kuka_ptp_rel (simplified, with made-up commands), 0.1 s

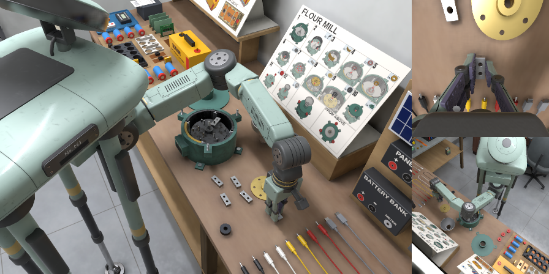R joints 27 106 88 103 74 88 -12, 318 -487 823, 0 0 -100, 89 -46 0, 16. Torso joints 551. Base. Camera -224 -598 1651, 59 38 -71, 53 -85 0

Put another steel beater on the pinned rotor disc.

PTP_REL {A1 -1.65, A2 0.88, A3 -1.42, A4 1.14, A5 -1.17, A6 0.74, A7 0.16}
GRIP(0.0)
